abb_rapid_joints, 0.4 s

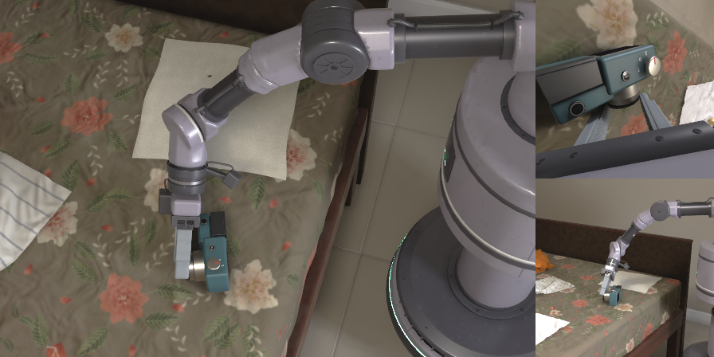R joints -14 87 54 38 57 -64, 569 293 41, -7 61 -79, -35 73 59, 50. Torso joints 36. Camera 203 898 1464, 16 -49 -86, -96 -29 -2
MoveAbsJ [-13.6,86.9,53.8,38.5,57.1,-63.8], vmax, fine, tool0;
g_MoveTo 49.9;
Set_torso [35.9];

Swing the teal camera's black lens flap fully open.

MoveAbsJ [-13.0,82.5,68.4,64.8,46.9,-92.4], vmax, fine, tool0;
g_MoveTo 48.3;
